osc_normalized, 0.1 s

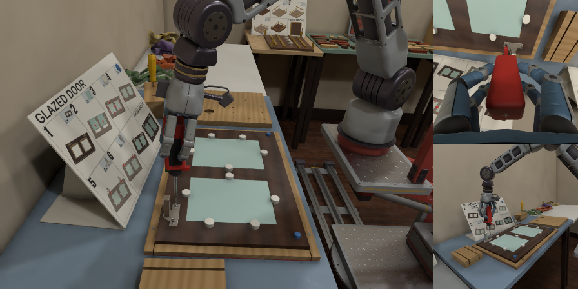R 869 328 1010, 21 2 -98, -13 99 -1, 35, tips 18 -25 146, 18 26 145, -18 25 145, -18 -23 145. Base. Camera 800 875 1356, -3 -85 -53, -100 0 5

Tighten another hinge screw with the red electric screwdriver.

[-0.001, 0.000, -0.003, 0.000, 0.000, 0.000, 0.68, 0.000, 0.000, 0.000, 0.000, 0.000, 0.000, 0.000, 0.000, 0.000, 0.000, 0.000, 0.000, 0.000, 0.000, 0.000]
